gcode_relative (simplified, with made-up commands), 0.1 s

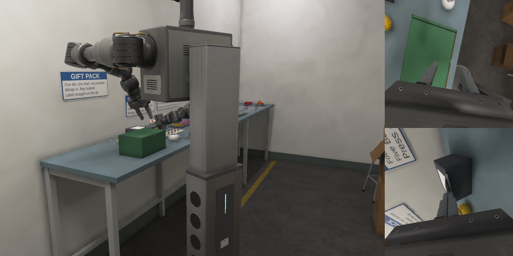R 757 -247 90, 75 57 -33, -32 -12 -94, 0. L 462 -53 211, 0 -45 -89, -92 -35 17, 53. Base. Camera -870 781 457, 74 -65 -20, -66 -75 0

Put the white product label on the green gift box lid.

T1 G91 G1 X-3.7 Y-2.7 Z11.2 A0.0 B0.0 C0.0 S2.0
T2 G91 G1 X5.2 Y2.9 Z0.9 A-0.1 B-1.6 C2.7 S13.2
